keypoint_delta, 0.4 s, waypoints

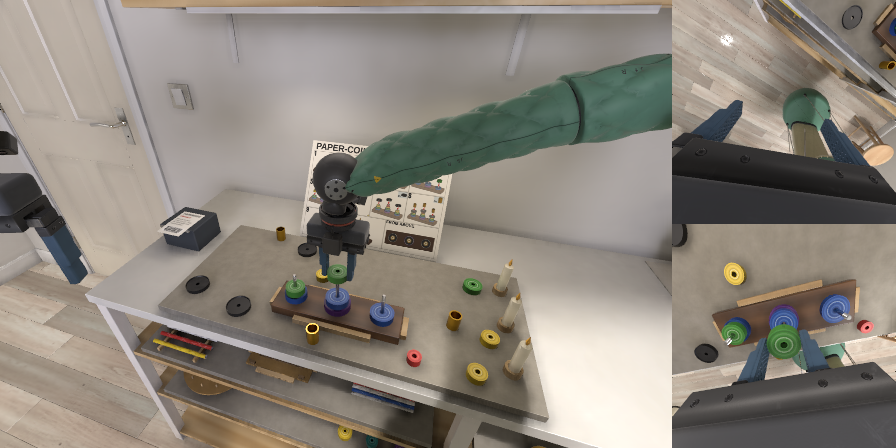R 5 438 487, 0 100 0, 95 0 -30, 43. L -375 259 283, 0 100 0, 100 0 4, 110. Camera 585, 0 55 83, 100 0 0

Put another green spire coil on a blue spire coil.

R500542500509499498491499504 L500500500
